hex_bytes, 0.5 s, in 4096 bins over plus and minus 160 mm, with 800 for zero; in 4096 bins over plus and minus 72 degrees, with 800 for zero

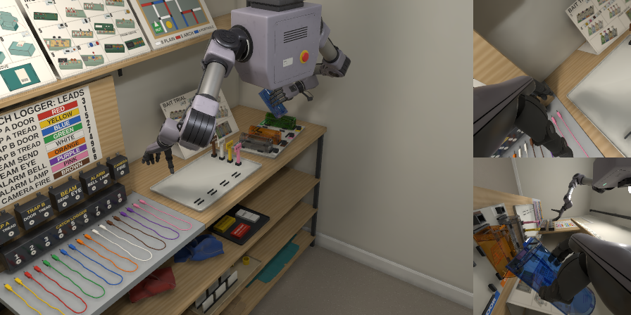R 185 870 2145, -77 61 17, -43 -31 -85, 50, tips 15 15 125, 23 79 126, 5 80 125, -14 78 122, -34 75 109. L -309 856 1489, 0 100 0, 68 0 -73, 96, tips 15 12 123, 26 -105 124, 5 -106 125, -16 -106 122, -40 -102 103. Base. Camera 1060, -1 49 87, 100 2 0

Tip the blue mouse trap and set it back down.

7E899E805800800800A27800800800800800800800800800800800800800800800800800800800800800000800800800800800800800800800800800800800800800800800800
